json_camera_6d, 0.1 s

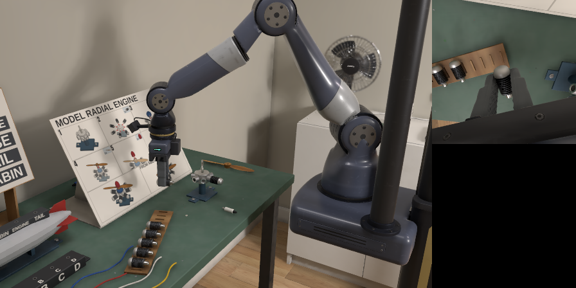R -140 94 1232, -2 94 34, 11 -34 93, 20. Base. Camera 625, 2 -94 -35
{"arm": {"position": [-0.140, 0.094, 1.232], "rotation": [-0.994, -0.056, 0.095, 0.108, -0.341, 0.934], "gripper": 0.020}, "base": [0.000, 0.000, 0.000]}

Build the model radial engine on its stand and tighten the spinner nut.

{"arm": {"position": [-0.127, 0.069, 1.289], "rotation": [-0.994, -0.050, 0.094, 0.106, -0.343, 0.933], "gripper": 0.000}, "base": [0.000, 0.000, 0.000]}
